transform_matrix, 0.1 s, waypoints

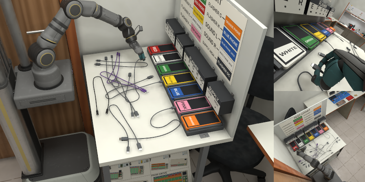R 571 70 850, 29 6 -95, 11 -99 -3, 1, tips 16 29 90, 16 47 91, 5 38 52. Base. Camera 255 -1231 1760, 16 74 -65, 98 -22 -1
matrix: 0.950 0.106 0.293 0.571 0.092 -0.994 0.064 0.070 0.298 -0.034 -0.954 0.850; gripper: 0.001; thumb: 0.016 0.029 0.090; index: 0.016 0.047 0.091; middle: 0.005 0.038 0.052
base: 0.000 0.000 0.000

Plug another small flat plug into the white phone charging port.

matrix: 0.954 0.011 0.300 0.603 0.001 -0.999 0.034 0.075 0.300 -0.032 -0.953 0.825; gripper: 0.000; thumb: 0.018 0.043 0.082; index: 0.018 0.035 0.083
